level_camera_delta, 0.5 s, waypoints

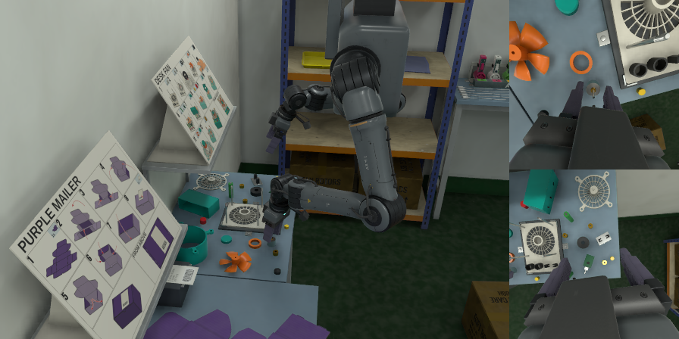R 56 930 1763, -41 91 7, 4 -5 100, 94. L 52 1090 1411, -17 98 12, 57 0 82, 39. Base. Camera 1134, 0 51 86, 100 0 0

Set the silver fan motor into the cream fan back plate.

R500500500 L500509500500500500497 B500500500
